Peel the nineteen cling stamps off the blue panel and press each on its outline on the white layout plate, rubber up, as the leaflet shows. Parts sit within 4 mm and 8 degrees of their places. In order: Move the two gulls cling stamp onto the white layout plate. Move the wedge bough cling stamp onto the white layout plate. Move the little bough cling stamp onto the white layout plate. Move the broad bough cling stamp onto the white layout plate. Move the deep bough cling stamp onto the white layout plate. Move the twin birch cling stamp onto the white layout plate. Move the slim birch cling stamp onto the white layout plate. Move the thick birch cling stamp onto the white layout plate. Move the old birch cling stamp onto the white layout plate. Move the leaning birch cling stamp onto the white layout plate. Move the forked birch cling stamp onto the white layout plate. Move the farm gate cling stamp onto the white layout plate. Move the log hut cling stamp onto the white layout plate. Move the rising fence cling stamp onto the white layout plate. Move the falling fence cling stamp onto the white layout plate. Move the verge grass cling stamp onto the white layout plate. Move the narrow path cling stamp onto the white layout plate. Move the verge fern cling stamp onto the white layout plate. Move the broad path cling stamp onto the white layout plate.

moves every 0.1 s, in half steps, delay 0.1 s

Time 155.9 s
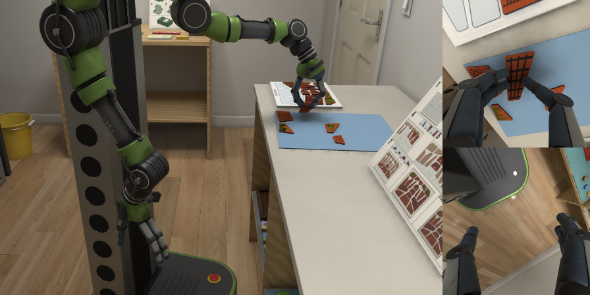C526 R452677463509599488582486444126t500425646i512574647m488574647e426542470 L575621586500600500589500454021t500519644i512479646m488481646e480547565

L501488552500626500500
L501494552502630496500
L499496552506630490500
L495498550514628484500
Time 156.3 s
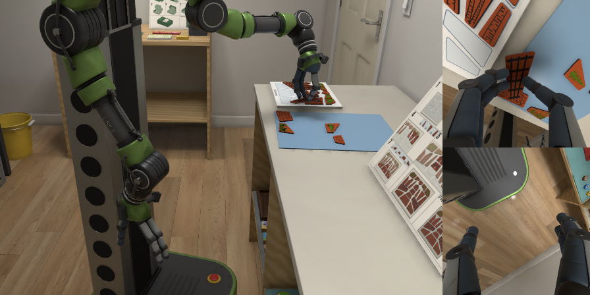C526 R452677463509599488582486444126t500425646i512574647m488574647e426542470 L575618594501600501539501408021t500519644i512480646m488482646e492547570

L493498548526624474500
L493498546532622473500
L493496546538622479500
L495496546540624491500
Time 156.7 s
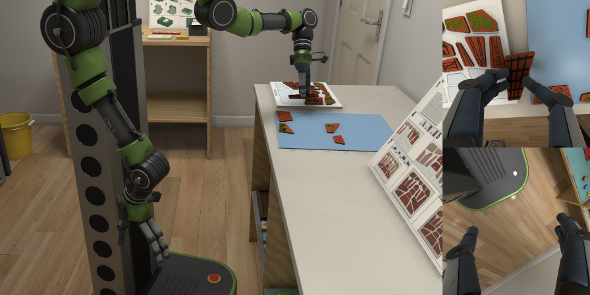C526 R452677463509599488582486444126t500425646i512574647m488574647e426542470 L575618604520598509459516410021t500519644i512480646m488482646e497547573

L499496548540624503500
L501500548538624515500
L501506550532624525500
L501512544519612534500
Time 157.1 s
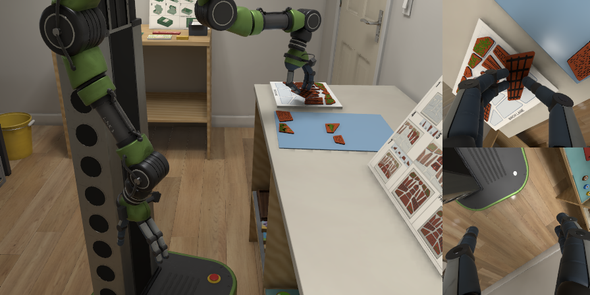C526 R452677463509599488582486444126t500425646i512574647m488574647e426542470 L575617612528595513415531457021t500519644i512480646m488482646e498547573

L503514538501592546500
L504516528489568548500
L502516520487548540500
L500514512490530524500
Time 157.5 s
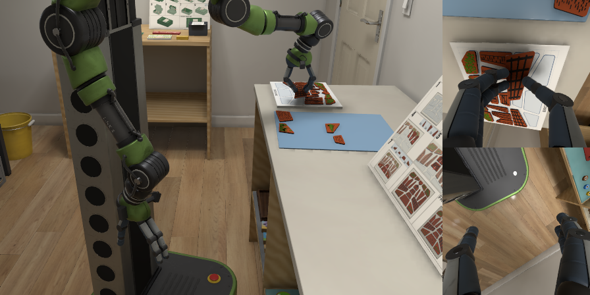C526 R452677463509599488582486444126t500425646i512574647m488574647e426542470 L575620618511599505402510514021t500519644i512480646m488482646e510544578

L498508506496516512500
hold
hold
hold
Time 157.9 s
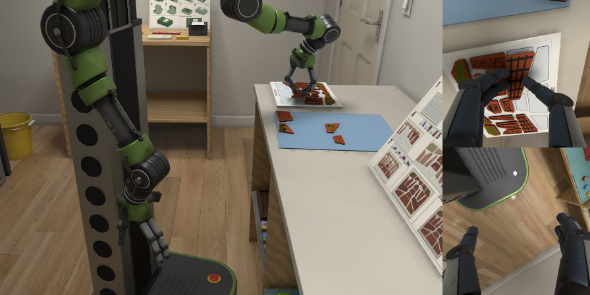C526 R452677463509599488582486444126t500425646i512574647m488574647e426542470 L575622620500600500404500528021t500519644i512480646m488482646e516542581

hold
L500512496
L500524494500498498500t500493498i500506498m500505498
L500530494t500495498i500505498m500504498
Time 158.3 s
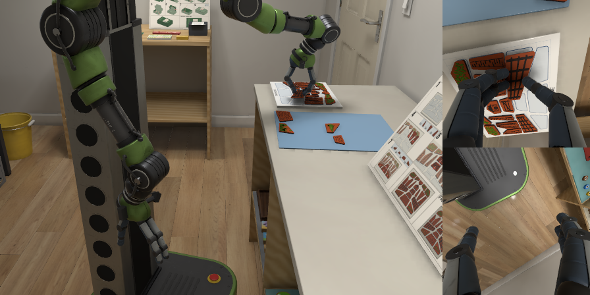C526 R452677463509599488582486444126t500425646i512574647m488574647e426542470 L575622620500600500404500528021t500519644i512480646m488482646e516542581

L498526496t500496499i500504499
L498518500m500503499
L498512500t500497499
Li500503499m500502499
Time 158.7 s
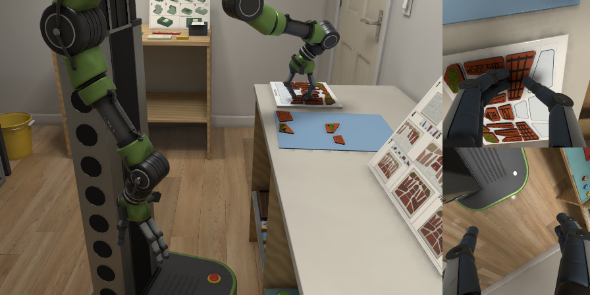C526 R452677463509599488582486444126t500425646i512574647m488574647e426542470 L575627619500600500404500527021t500519644i512480646m488482646e518541581

hold
Li500502500
L498506500
Lt500497500
hold
Lt500498500i500502500m500501500
Lt500501500i500499500m500498500
L498504500t500505501i500497501m500496501
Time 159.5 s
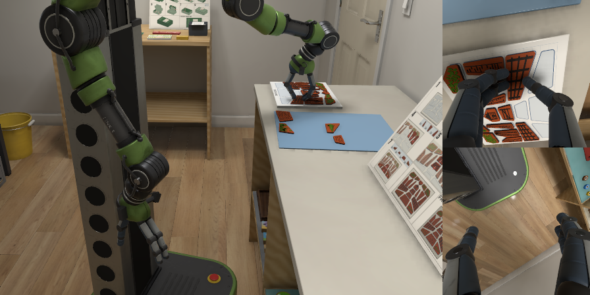C526 R452677463509599488582486444126t500425646i512574647m488574647e426542470 L575627619501600500404501527022t500519644i512480645m488481646e518541581

L498502500t500506501m500495501
L498494500t500507501i500496501m500495501
L498482498t500506501i500495501m500495501
L496466492500508500500t500502501i500495502m500495501
L492446480500524500500i500498501
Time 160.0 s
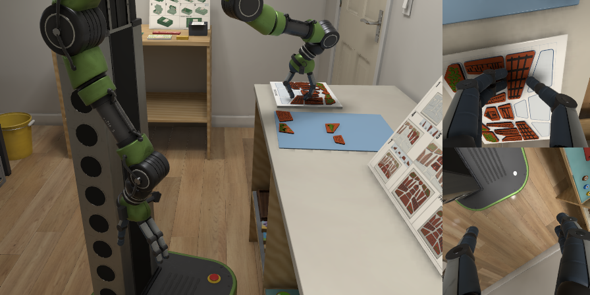C526 R452677463509599488582486444126t500425646i512574647m488574647e426542470 L575626619501600500404501527032t500526645i512476646m488477647e517541581

L483446456500552500500t500499500m500499500
L473460430500584500500i500501500m500501500
L464480405500610500500
L460492395500626500500
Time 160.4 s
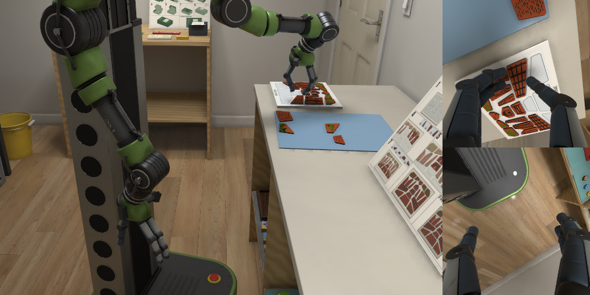C526 R452677463509599488582486444126t500425646i512574647m488574647e426542470 L572618611501600500418501557033t500525646i512475647m488475647e508545575

L460496393500632500500
L460498395502636500500
L460498395502636500500
L462500397500636500500
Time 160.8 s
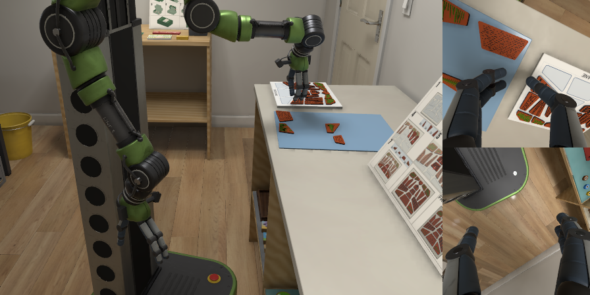C526 R452677463509599488582486444126t500425646i512574647m488574647e426542470 L566617593500600500483500598032t500525646i512476647m488476647e487548567

L462500399500634500500
L464500401498634500500
L464500401498634498500
L466502403498634498500
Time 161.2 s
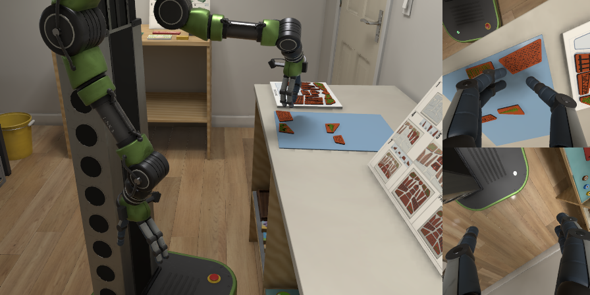C526 R452677463509599488582486444126t500425646i512574647m488574647e426542470 L559617576499600501559500581032t500525646i512476647m488476647e467546569

L468508409498626498500
L473518420498614500500
L481530440498588500500
L489538460496556500500
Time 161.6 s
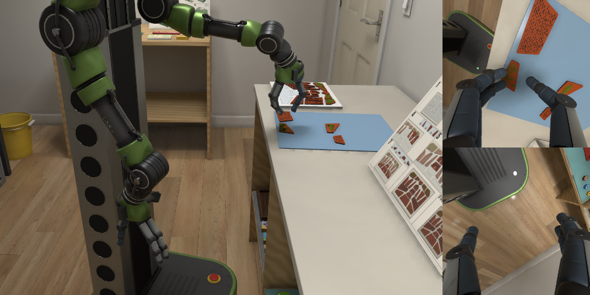C526 R452677463509599488582486444126t500425646i512574647m488574647e426542470 L554619561500600501598500520032t500525646i512476647m488476647e456542574

L494536480496528500500
L498522490
L498510498
hold
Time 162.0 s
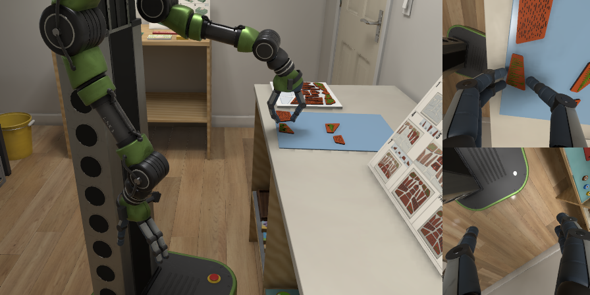C526 R452677463509599488582486444126t500425646i512574647m488574647e426542470 L553624557500600500600500502032t500525646i512476647m488476647e455542574

L498502500500500500500
L500500500
L500502500t500503500i500497500m500497500
L502514500
L500526500
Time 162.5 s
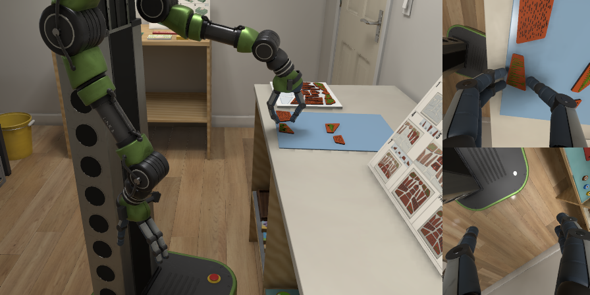C526 R452677463509599488582486444126t500425646i512574647m488574647e426542470 L553624557500600500600500502033t500526646i512475647m488476647e455542574

L500530500
L500524500
L500516500
hold
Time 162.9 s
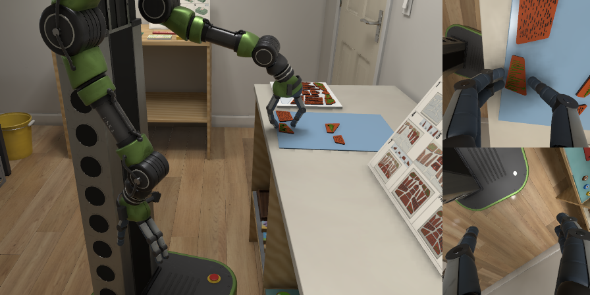C526 R452677463509599488582486444126t500425646i512574647m488574647e426542470 L553629557500600500600500502038t500528646i512473647m488473647e456542574

hold
hold
Lt500495500i500506500m500505500
hold
Lt500495500i500506500m500505500
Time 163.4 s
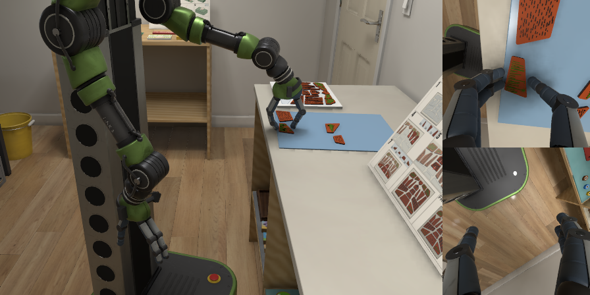C526 R452677463509599488582486444126t500425646i512574647m488574647e426542470 L553630557500600500600500502036t500527646i512474647m488474647e457543574

Lt500495500i500502499m500500499
Lt500499500i500503499m500502500
Lt500495498i500506498m500506498
hold
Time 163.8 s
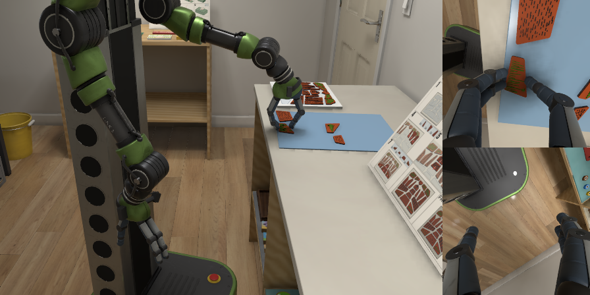C526 R452677463509599488582486444126t500425646i512574647m488574647e426542470 L553629557500600500600500502029t500523646i512478647m488476647e457543574

L500498500t500495498
Lm500505499
L500498498
L500498500t500497500i500503500m500504500
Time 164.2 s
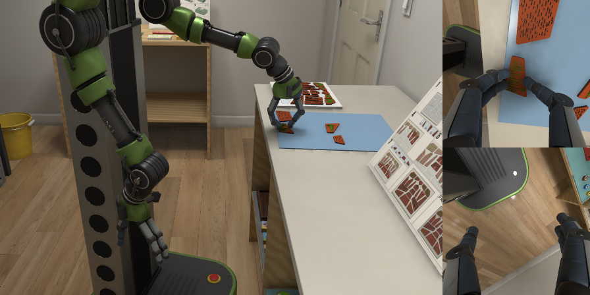C526 R452677463509599488582486444126t500425646i512574647m488574647e426542470 L553629557500600500600500502021t500518644i512482646m488479646e457543574

L500496500t500497499m500505499
L500492500t500496499i500503499
L500478500t500495498i500504498m500506498
L500460504500492500500t500494498
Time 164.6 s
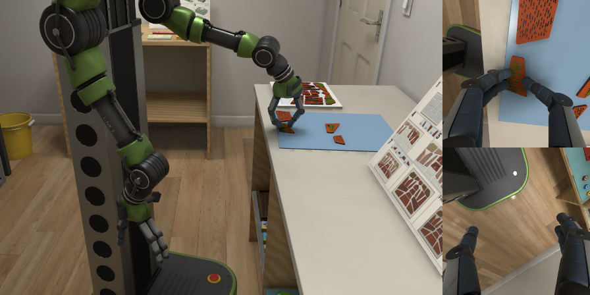C526 R452677463509599488582486444126t500425646i512574647m488574647e426542470 L553628557500600500600500502019t500518644i512483646m488480646e456542574

L502444516500470500500t500493498i500505499m500507498
L501442532500440500500t500492497i500506498
L505456550500406500500m500508498
L507474564500382500500t500491497i500507498
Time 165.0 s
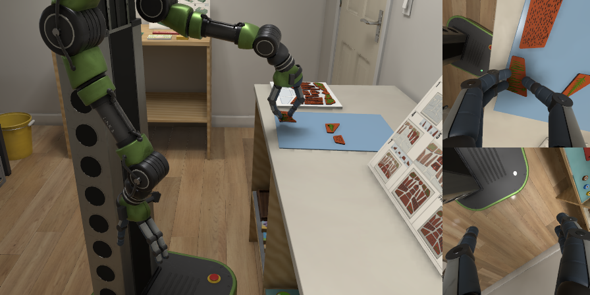C526 R452677463509599488582486444126t500425646i512574647m488574647e426542470 L553620560500600500597500523019t500518644i512483646m488480646e455542574

L511488572500368500500
L511496576502362500500
L511498576502360500500
L509500576502358500500
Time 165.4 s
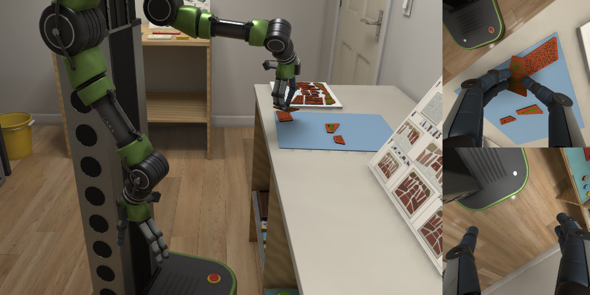C526 R452677463509599488582486444126t500425646i512574647m488574647e426542470 L555617574501600499545501589019t500518644i512483646m488480646e463545570

L507500576502360498500
L507500576500360492500
L505500576500362484500
L505500576500362476500
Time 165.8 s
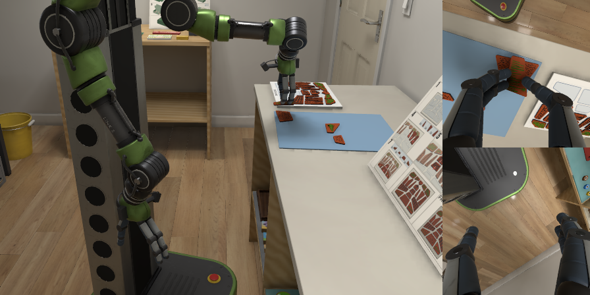C526 R452677463509599488582486444126t500425646i512574647m488574647e426542470 L556617587506600500465502593019t500518644i512483646m488480646e474547567

L503500576499364470500
L503500576497366466500
L503498576491366466500
L505496578487366468500
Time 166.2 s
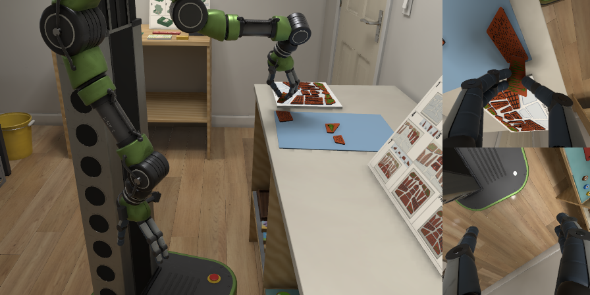C526 R452677463509599488582486444126t500425646i512574647m488574647e426542470 L557618598520598508414514548019t500518644i512483646m488480646e478547565

L507496580480366474500
L507496582476366478500
L509498582474366480500
L507498582472366480500
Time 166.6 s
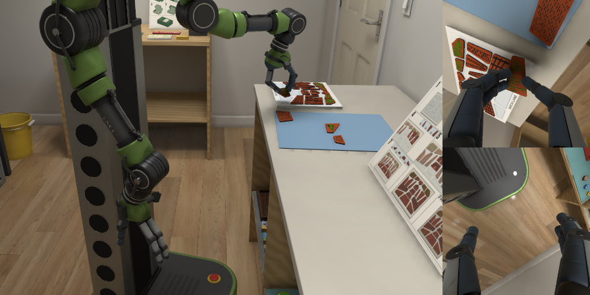C526 R452677463509599488582486444126t500425646i512574647m488574647e426542470 L558617612526595516409530470019t500518644i512483646m488480646e484548566

L507500584470366481500
L507500584468366485500
L509502584464366491500
L509500584462368499500
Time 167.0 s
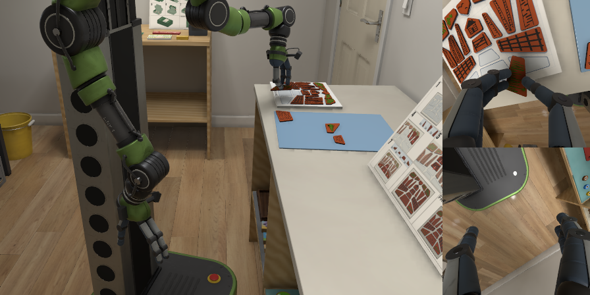C526 R452677463509599488582486444126t500425646i512574647m488574647e426542470 L560617627522596518463526411019t500518644i512483646m488480646e492547572

L509500584460368507500
L509498584462368515500
L509498584468366515500
L509498584476364512500
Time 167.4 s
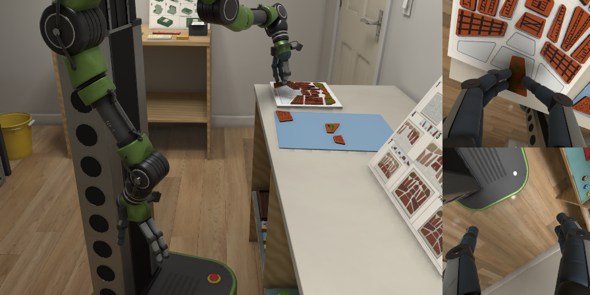C526 R452677463509599488582486444126t500425646i512574647m488574647e426542470 L561618641506600507538504408019t500518644i512483646m488480646e499545584

L507498584486364506500
L507498582494366502500
L507502574498376500500
L507508566500390498500
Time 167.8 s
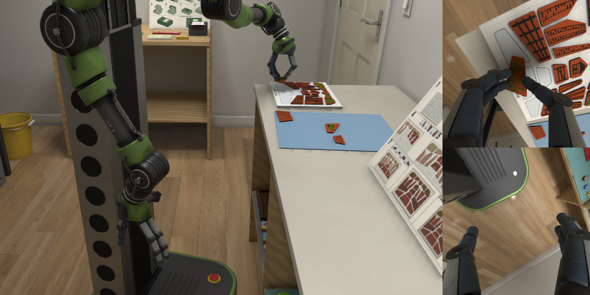C526 R452677463509599488582486444126t500425646i512574647m488574647e426542470 L562618656499600499593500463019t500518644i512483646m488480646e502543591

L505518550502416498500
L501526536504442500500
L502520518504468500500
hold
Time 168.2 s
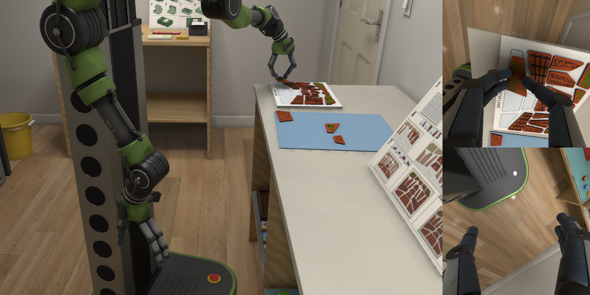C526 R452677463509599488582486444126t500425646i512574647m488574647e426542470 L563621665500600499599500511019t500518644i512483646m488480646e502543592

hold
hold
L498498498
hold
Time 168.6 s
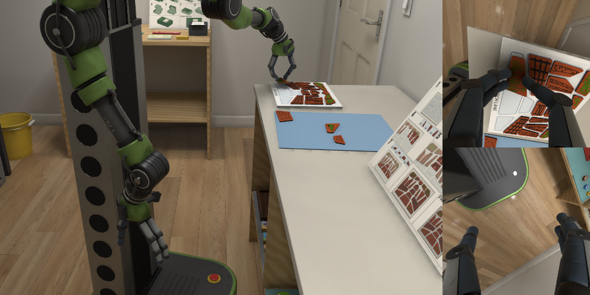C526 R452677463509599488582486444126t500425646i512574647m488574647e426542470 L564622665500600500599500514019t500518644i512483646m488480646e502543592

hold
hold
L498498498
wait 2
L498510500t500493498i500505498m500507498
L496520502t500495498i500504498m500506498
L496526502t500496499i500503499m500505499
L498524500
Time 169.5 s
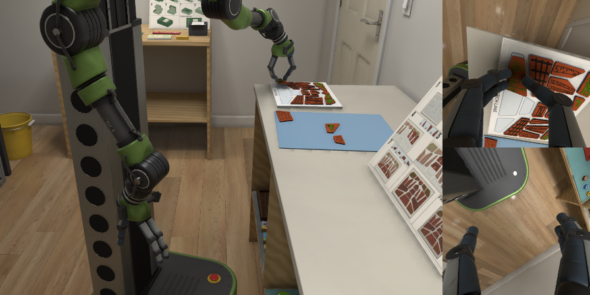C526 R452677463509599488582486444126t500425646i512574647m488574647e426542470 L563624665500600500599500514019t500518644i512483646m488480646e502543592

L498518498t500497499i500502499m500504499
L500512498
L498506498t500498499
Li500501500m500503499
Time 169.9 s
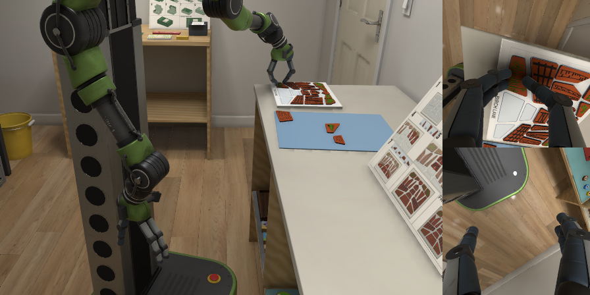C526 R452677463509599488582486444126t500425646i512574647m488574647e426542470 L563627665500600500599500514019t500518644i512484646m488481646e503542594

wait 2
Lt500498500i500499500m500502500
L500502498t500501500i500497500m500499500
L500500498t500504501i500494501m500497501
L500496498t500505501i500494501m500496501
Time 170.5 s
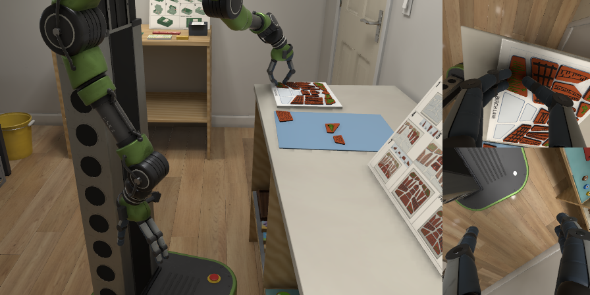C526 R452677463509599488582486444126t500425646i512574647m488574647e426542470 L563627665500600500599500514020t500519644i512483646m488481646e503542594

L500482498t500506501m500496501
L500466492500504500500t500503501m500496501
L504448472500518500500m500499500
L509442440500538500500
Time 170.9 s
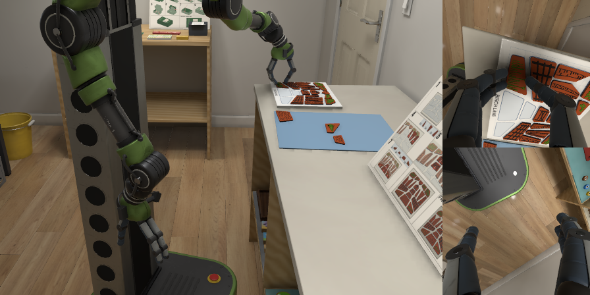C526 R452677463509599488582486444126t500425646i512574647m488574647e426542470 L563625665500600500599500513030t500524645i512478646m488477647e502543593

L520456398500568498500
L526476364500592498500
L533492341500610496500
L535496333500618496500
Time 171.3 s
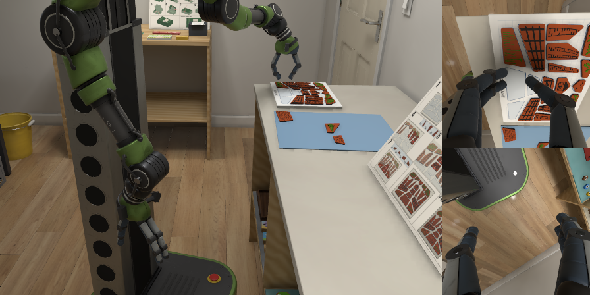C526 R452677463509599488582486444126t500425646i512574647m488574647e426542470 L566617651501600500598499480030t500524646i512477646m488477646e499545585

L535498329498622496500
L535500331500624496500
L535500331500628496500
L535500329502630496500
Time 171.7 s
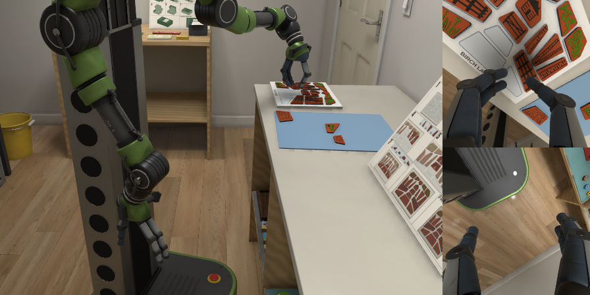C526 R452677463509599488582486444126t500425646i512574647m488574647e426542470 L572617623503600500562499421030t500524646i512477646m488477646e498546578

L533500329502632494500
L533500329504632492500
L533500329508632486500
L533498329510632478500
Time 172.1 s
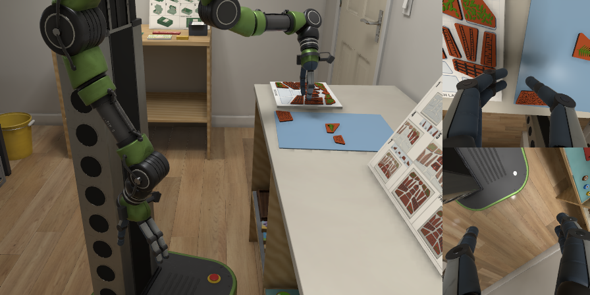C526 R452677463509599488582486444126t500425646i512574647m488574647e426542470 L578617594506600500489501401030t500524646i512477646m488477646e501546574

L531498329512632476500
L531498331512630478500
L533500331514628482500
L533502337514620490500
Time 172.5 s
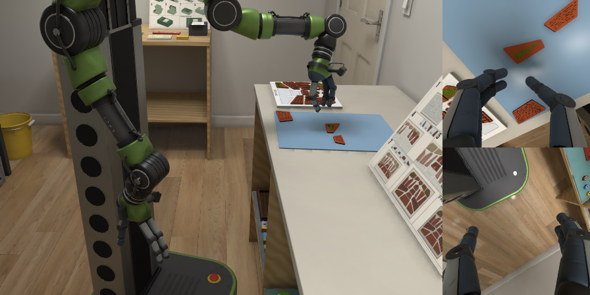C526 R452677463509599488582486444126t500425646i512574647m488574647e426542470 L585617561519598498418515445030t500524646i512477646m488477646e505546567

L528514362514600502500
L524524396512576514500
L513532436510546518500
L507532468508524518500
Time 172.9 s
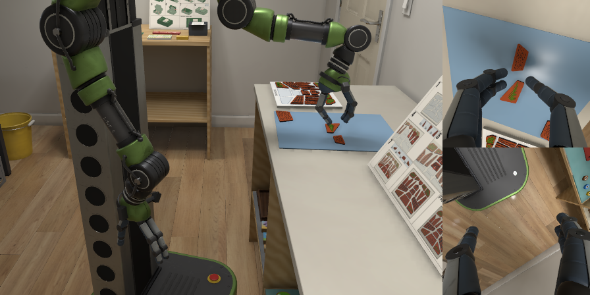C526 R452677463509599488582486444126t500425646i512574647m488574647e426542470 L590619540517598496402517496030t500524646i512477646m488477646e515543561

L500524488
hold
hold
hold
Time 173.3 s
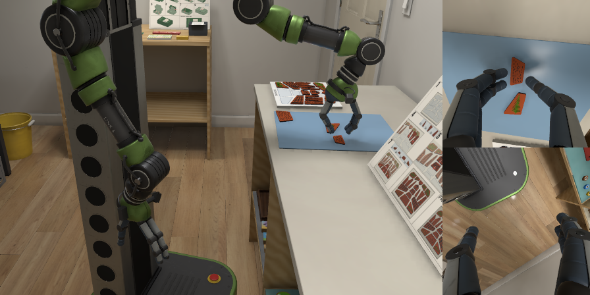C526 R452677463509599488582486444126t500425646i512574647m488574647e426542470 L591624536509600498401509507030t500524646i512477646m488477646e524539557

hold
hold
hold
hold
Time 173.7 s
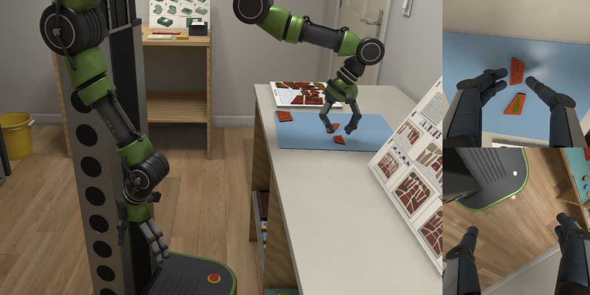C526 R452677463509599488582486444126t500425646i512574647m488574647e426542470 L591624536509600498401509507030t500524646i512477646m488477646e524539557

L500500502
hold
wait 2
L500512498502500510500t500499500m500501500
L500524498504500516500
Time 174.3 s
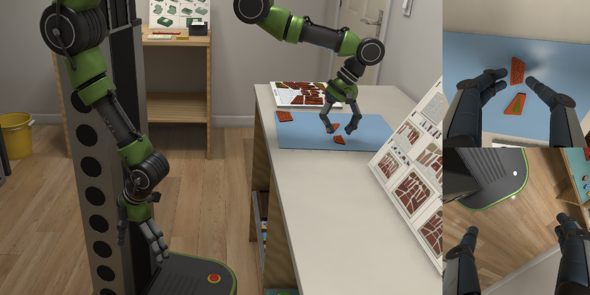C526 R452677463509599488582486444126t500425646i512574647m488574647e426542470 L591624536509600498401509507030t500524646i512477646m488477646e524539557

L500528498504502516500
L498524500
L498514500502500504500
hold
